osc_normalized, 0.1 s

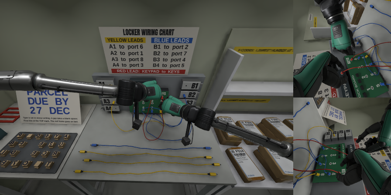R 535 -100 197, 75 -1 -66, 27 92 30, 12, tips 15 28 124, 15 66 125, 6 43 74, -10 40 66, -22 39 60. L 532 -11 276, 73 18 -66, -24 97 0, 12, tips 15 -28 124, 15 -66 126, 7 -44 74, -10 -40 66, -21 -39 59. Base. Head 0 36. Camera 111 0 609, 78 0 -63, 0 -100 0

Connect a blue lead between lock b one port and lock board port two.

[-0.048, -0.074, -0.028, -0.020, 0.013, -0.112, 0.74, 0.000, 0.000, 0.000, 0.000, 0.000, 0.000, 0.000, 0.000, 0.000, 0.000, 0.000, 0.000, 0.000, 0.000, 0.000, -0.040, 0.103, -0.062, -0.002, -0.006, 0.115, 0.74, 0.000, 0.000, 0.000, 0.000, 0.000, 0.000, 0.000, 0.000, 0.000, 0.000, 0.000, 0.000, 0.000, 0.000, 0.000, 0.000, 0.000, 0.000, 0.000, 0.000]
